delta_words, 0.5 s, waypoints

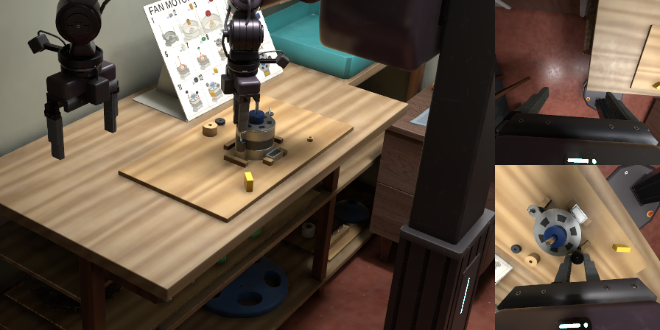R 32 842 1641, 1 100 0, 30 0 -95, 23. L -231 659 1200, 0 100 0, 57 0 82, 110. Base. Camera 953, 3 50 86, 100 -6 0

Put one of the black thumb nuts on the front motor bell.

R left 1 away 3 cw 29 close 23 L right 0 B500500500
